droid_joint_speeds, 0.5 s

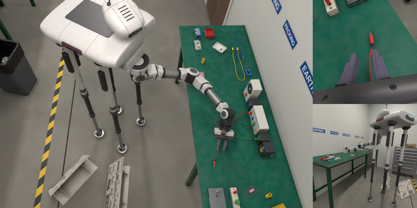R joints -44 73 78 81 84 63 40, 888 -95 886, 27 -64 -72, -93 -37 -2, 26. Torso joints 622. Base. Camera 799 -817 2375, -23 46 -86, 86 51 3

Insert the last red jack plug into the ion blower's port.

[0.06, -0.03, 0.01, -0.06, -0.03, 0.01, 0.10, 0.76, 0.000, 0.000, 0.000, 0.000]
